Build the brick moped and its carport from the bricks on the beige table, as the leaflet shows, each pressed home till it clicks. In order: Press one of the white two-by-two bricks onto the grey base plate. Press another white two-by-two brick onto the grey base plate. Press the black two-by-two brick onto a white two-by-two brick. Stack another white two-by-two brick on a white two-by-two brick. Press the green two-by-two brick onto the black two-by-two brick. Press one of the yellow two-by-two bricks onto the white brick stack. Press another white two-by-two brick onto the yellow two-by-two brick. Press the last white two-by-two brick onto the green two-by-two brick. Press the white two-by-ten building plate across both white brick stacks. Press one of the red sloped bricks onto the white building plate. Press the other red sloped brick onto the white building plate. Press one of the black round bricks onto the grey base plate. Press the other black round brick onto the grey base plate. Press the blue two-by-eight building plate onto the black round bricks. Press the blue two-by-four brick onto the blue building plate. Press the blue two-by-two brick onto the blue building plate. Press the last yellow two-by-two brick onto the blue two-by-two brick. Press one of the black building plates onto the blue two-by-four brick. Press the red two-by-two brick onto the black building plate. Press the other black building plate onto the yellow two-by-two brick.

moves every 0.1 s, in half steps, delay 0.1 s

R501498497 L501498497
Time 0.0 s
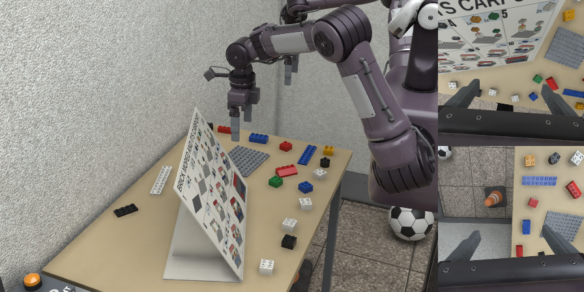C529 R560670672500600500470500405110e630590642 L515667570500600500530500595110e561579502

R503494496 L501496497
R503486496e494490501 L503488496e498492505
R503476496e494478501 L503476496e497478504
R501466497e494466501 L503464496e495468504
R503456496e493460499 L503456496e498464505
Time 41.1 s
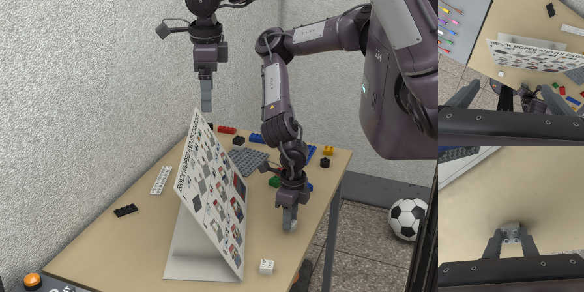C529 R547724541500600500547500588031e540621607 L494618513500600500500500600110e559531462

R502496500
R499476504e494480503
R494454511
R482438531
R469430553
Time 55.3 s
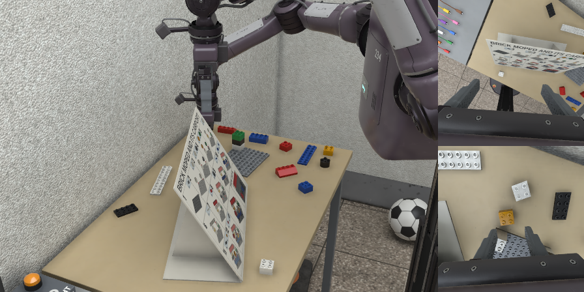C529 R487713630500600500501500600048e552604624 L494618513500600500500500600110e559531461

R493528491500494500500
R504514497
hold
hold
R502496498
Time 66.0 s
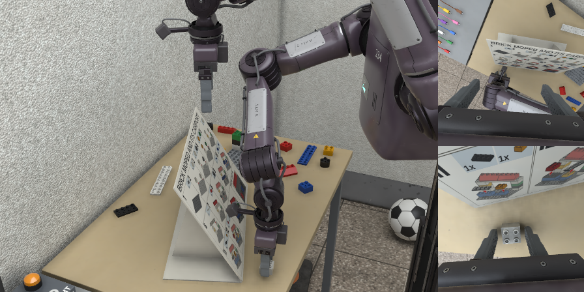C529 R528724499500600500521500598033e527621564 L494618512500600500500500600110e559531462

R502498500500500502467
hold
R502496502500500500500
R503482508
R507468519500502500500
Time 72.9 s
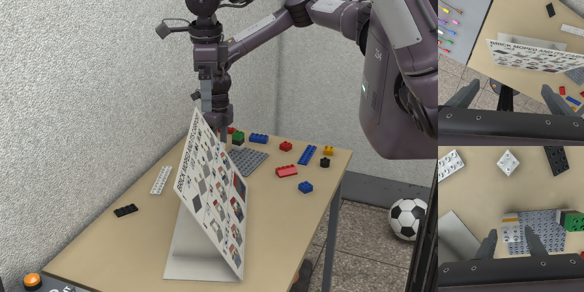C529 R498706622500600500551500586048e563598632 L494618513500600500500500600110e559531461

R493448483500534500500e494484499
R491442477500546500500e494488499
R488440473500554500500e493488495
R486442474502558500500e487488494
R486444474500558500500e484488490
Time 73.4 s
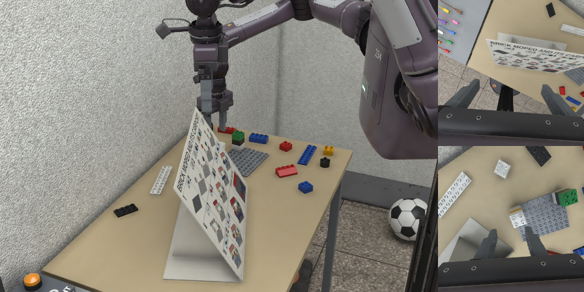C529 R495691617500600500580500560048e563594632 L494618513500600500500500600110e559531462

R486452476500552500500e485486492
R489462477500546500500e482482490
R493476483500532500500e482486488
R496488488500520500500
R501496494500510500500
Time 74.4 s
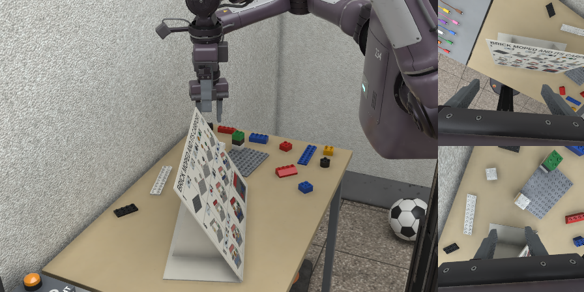C529 R491681612500600500598500520048e560591631 L494618513500600500500500600110e559531462

B513481500
B522469500
B528461500
B529458499
B528460499
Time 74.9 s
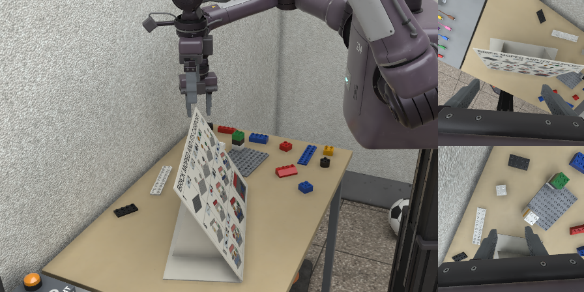C529 R479681629500600500598500520048e548591647 L482619530500600500501500600110e547531479

B523467500
B514480500
B504493500
hold
hold
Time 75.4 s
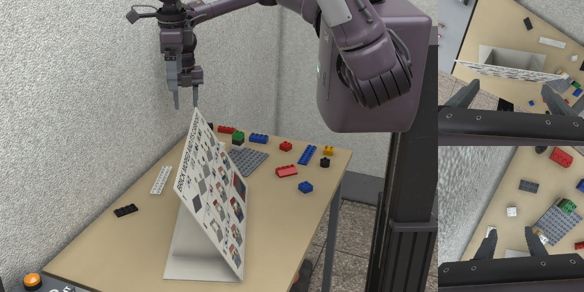C529 R473681638500600500598500520048e542590658 L476618539500600500501500600110e542530487

hold
hold
hold
hold
hold
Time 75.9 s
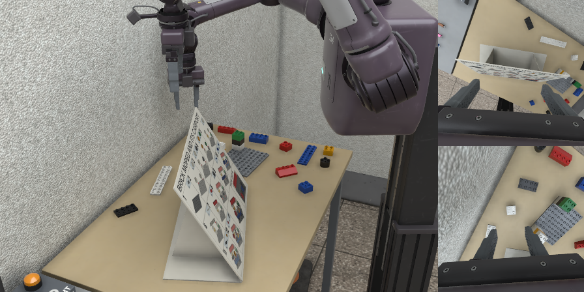C529 R473682639500600500598500520048e542591657 L475619540501600499501501600110e541531489

hold
hold
R504516497
R500542502
R500566502
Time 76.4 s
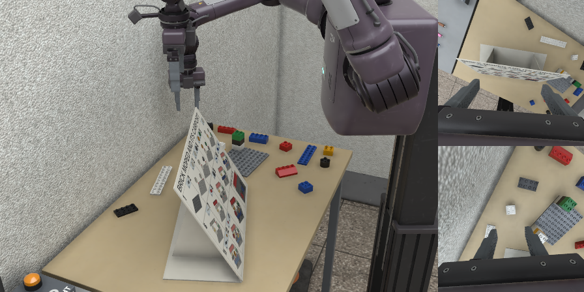C529 R473685638500600500598500520048e541592657 L476618539500600500501500600110e541531488

R502582498
R503588495
R503586495
R506578497
R504568497
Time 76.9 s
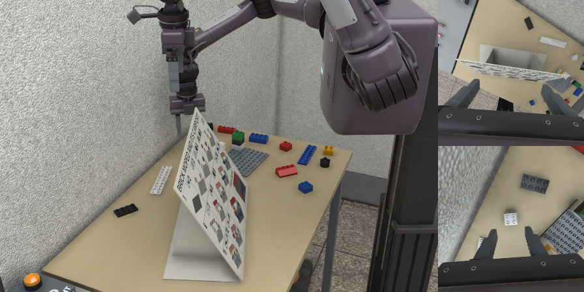C529 R473709638500600500598500520048e536601653 L476618539500600500501500600110e541531488

R502548498e477518481
R502530498
R502510498
R504502499
hold
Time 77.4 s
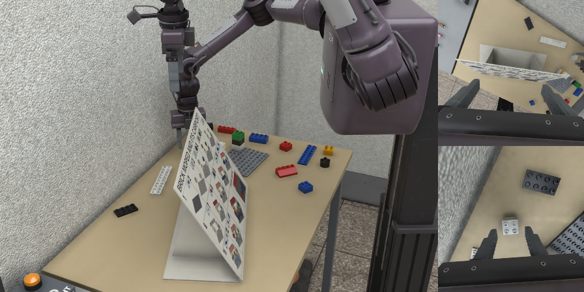C529 R473717638500600500598500520048e534604651 L476618539500600500501500600110e541530488

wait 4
R502496500
hold
hold
hold
R502514498500502500500
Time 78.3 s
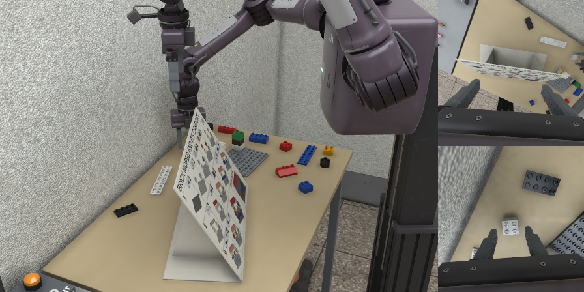C529 R473717639500600500598500520048e534604651 L476618539500600500501500600110e541530488

R502532498
R502534498
R502526498
R502514498502500500500
hold
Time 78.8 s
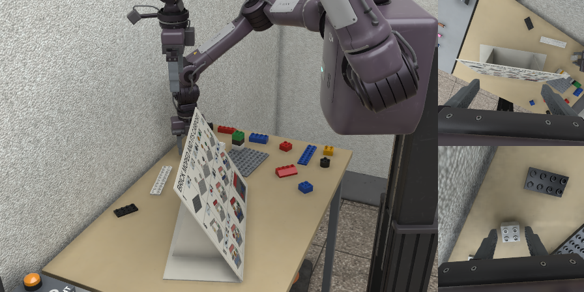C529 R473724639500600500598500519048e531608649 L476618539500600500501500600110e541530488

hold
R504496499500500500460
R504496499500500500460
R502498500500500500460
R502498498
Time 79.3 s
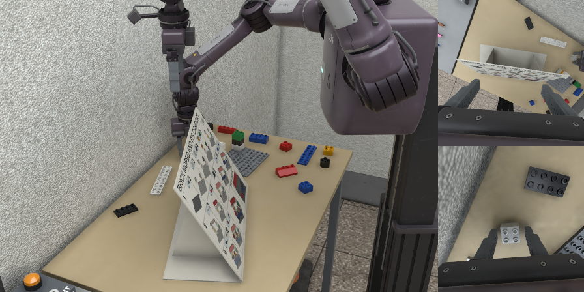C529 R473724639500600500598500519048e531608649 L476618539500600500501500600110e541530488

hold
R504498497500500500462
hold
hold
R502494498
R506480499500502500500
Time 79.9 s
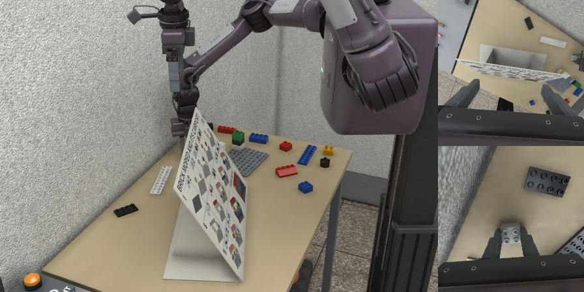C529 R473724639500600500598499519030e531608649 L476618539500600500501500600110e541530488

R514462502500508502500
R535450507500518502500
R558446512500526500500
R567450517500530500500
R569456516500532498500
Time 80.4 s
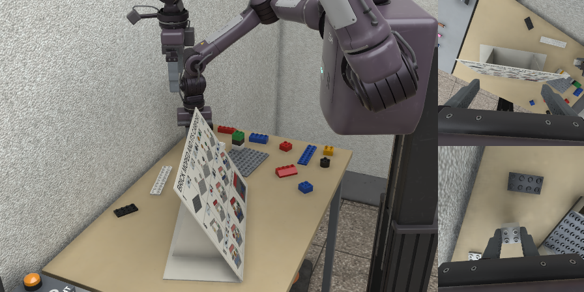C529 R482713641499600500600501504030e545602659 L476618539500600500501500600110e541530488

R569462516500534498500
R567468515500534500500
R567472515500534500500
R569474516500532500500
R569480516500532500500
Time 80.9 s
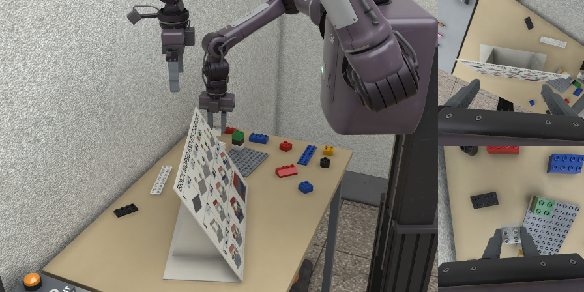C529 R499705645500600500597500475030e561599665 L476618539500600500501500600110e541530488

R565486515500532500500
R554494512500526498500
R542504508500520498500
R525514504500512500500
R512518500
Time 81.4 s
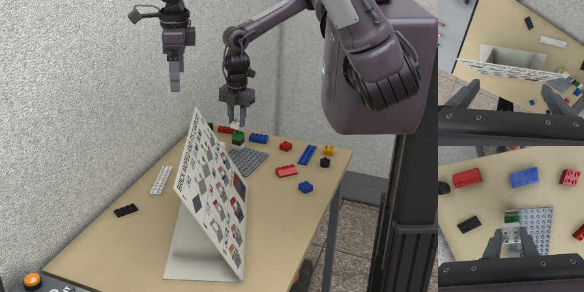C529 R515703650500600500586500449030e577597667 L476618539500600500501500600110e541531488

R506512499
R502502500500500500500
hold
L504498497
R502498498
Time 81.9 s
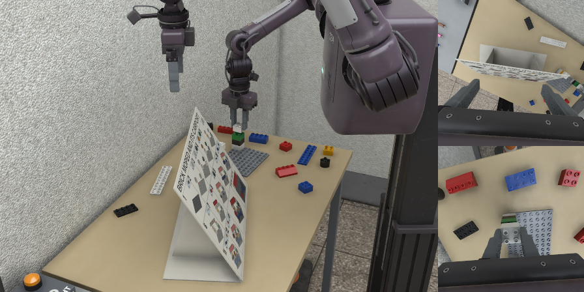C529 R516705650500600500586500448030e576597667 L476618539500600500501500600110e541531488

R497500496
R495502497
R498502498
R500504498
R502504498
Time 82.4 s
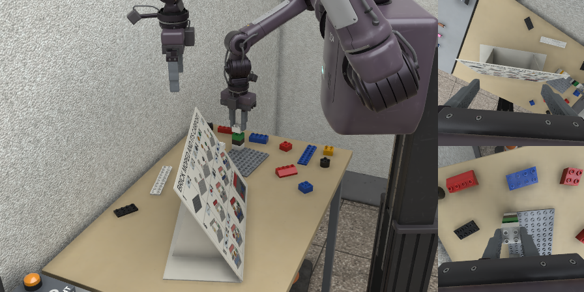C529 R514706650500600500586500448030e575597667 L476618539500600500501500600110e541531488

R504504497
R504504497
hold
R502500498
R502502498
R502504498
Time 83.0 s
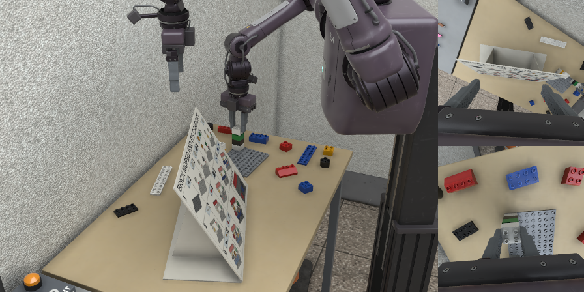C529 R515708650500600500586500448030e574598667 L476618539500600500501500600110e541531488

R502508500
R502514500
R502518500
hold
hold
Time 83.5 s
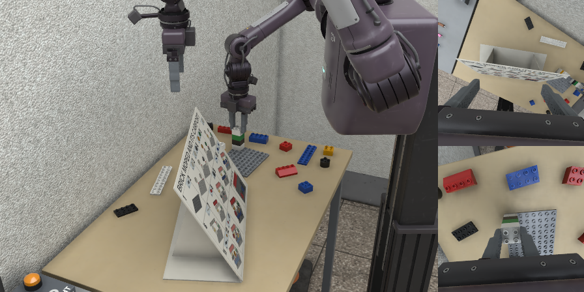C529 R515708650500600500586500449030e573598667 L476618539500600500501500600110e540531489

hold
R502506500
R502500500500500500518
hold
R504498497
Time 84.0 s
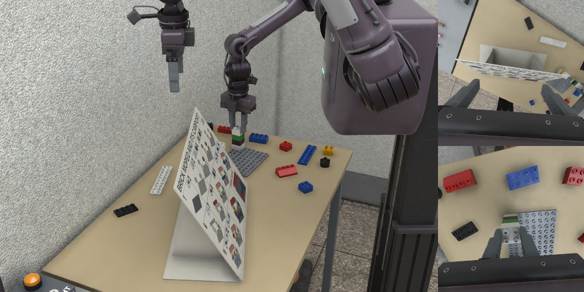C529 R514708650500600500586500449030e574598667 L475618540500600500501500600110e540531489

hold
hold
R502498498
R502494498
R502480498
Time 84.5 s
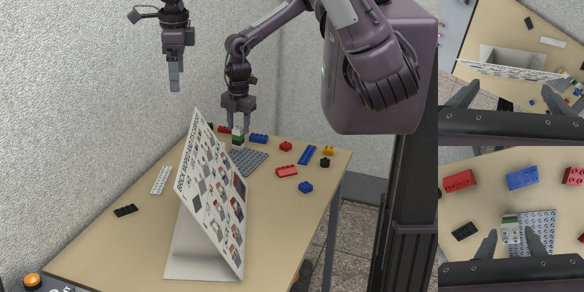C529 R515708650500600500586500449048e574598667 L476618539500600500501500600110e541531488

R497464496
R481462483500496500500
R463468465500492500500
R440478448500488500500
R426488436500486500500e407504485
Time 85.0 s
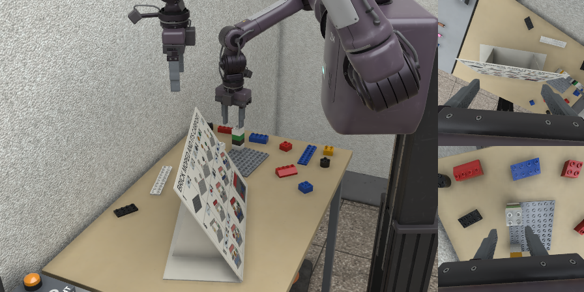C529 R507700643500600500588500453048e568598667 L476618539500600500501500600110e541531488

R419494431500486500500e397502474
R417498431502486500500e394502465
R423504430500486500500e399504458
R423508430500486502500
R422512433500484502500
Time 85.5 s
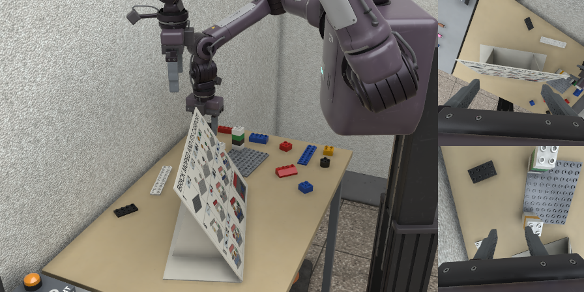C529 R483701625500600500594500466048e541599657 L476618539500600500501500600110e541531488

R422516433500484500500
R422522435500486500500
R424526434500486502500
R433530441500488502500
R444534449500490502500
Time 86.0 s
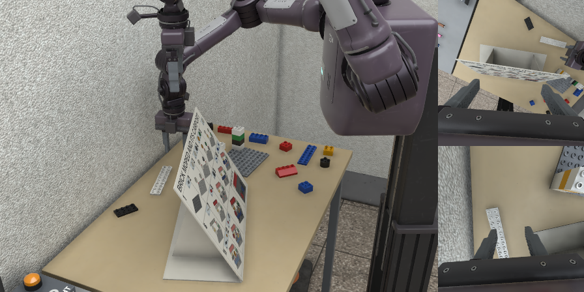C529 R462708607500600500598500479048e520604638 L475618539500600500501500600110e541531488

R456540460500492502500
R467546470500492500500
R481542483
R493532491
R502516498500500502500
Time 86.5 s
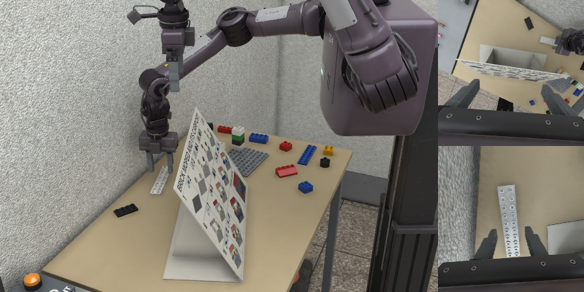C529 R453719601501600500599499484048e513612624 L476618539500600500501500600110e541531488

R504504499
hold
hold
R502510500
R502524500500498500500
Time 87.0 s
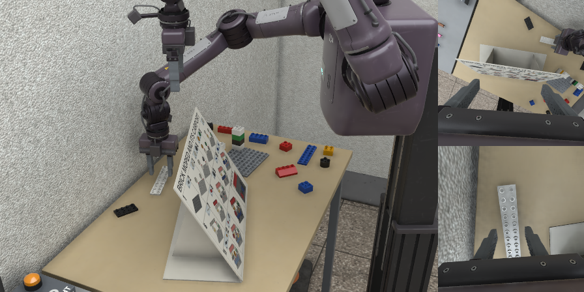C529 R453721601500600500599500484048e513613623 L476618539500600500501500600110e541531488

R504528499
R504520499
R504510499
hold
hold
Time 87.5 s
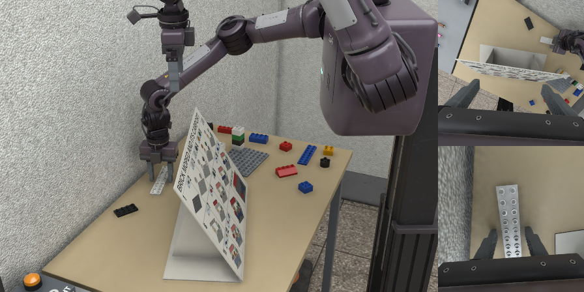C529 R453726601500600500599500485048e513616621 L476618539500600500501500600110e541531488

R504496497500500502460
R502498498500500502460
R502498500500500500460
hold
R504498497500500500465
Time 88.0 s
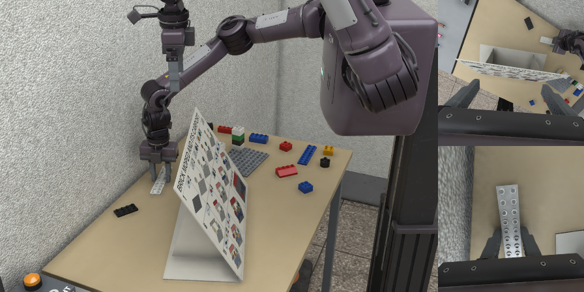C529 R453726601500600500599500485031e513616621 L476618539500600500501500600110e541531488

hold
R504494499
R506476501
R510456503500502500500e501470518
R522444511500504500500
R537442521500508500500
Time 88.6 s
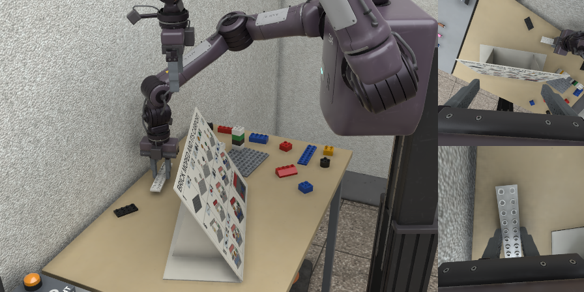C529 R454720602500600500599500484031e515610627 L476618539500600500501500600110e541530488

R548448527500510500500
R553454531500510500500
R564456539500512498500
R573458546500516498500
R578460549500516500500
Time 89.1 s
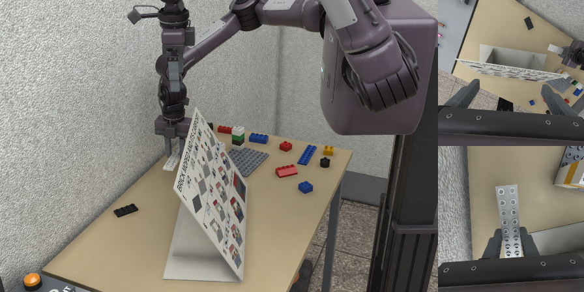C529 R469707611500600500597500474031e528603647 L476618539500600500501500600110e541531488

R584466552500516500500
R584472552500518500500
R584476552500518498500
R584482552500516498500
R580490551500516500500
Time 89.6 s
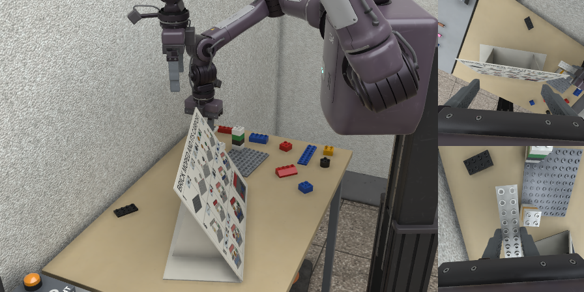C529 R492699626500600500591500459031e552599662 L476618540500600500501500600110e541531488

R573500544502516500500
R560510536502512498500
R535518521500506498500
R515520508
R504512499
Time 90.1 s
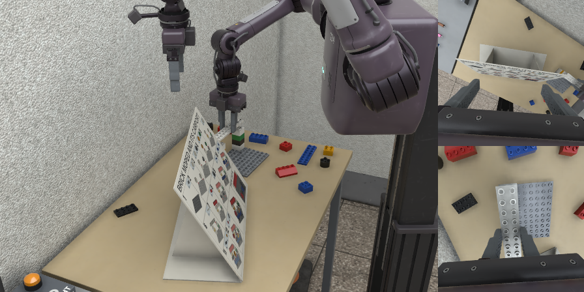C529 R507702636500600500586500449031e565599666 L476618539500600500501500600110e541531488

hold
hold
R504498499500502502500
hold
R502498498500500500500
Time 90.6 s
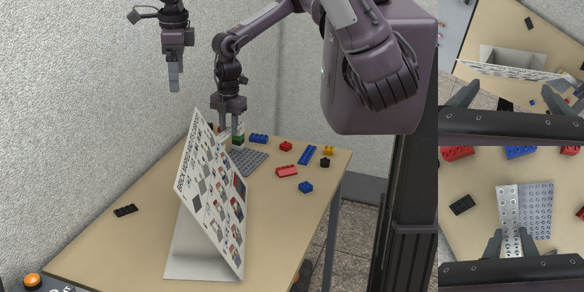C529 R507703636500600500586500449031e565599666 L476618539500600500501500600110e541531488

hold
hold
hold
hold
hold
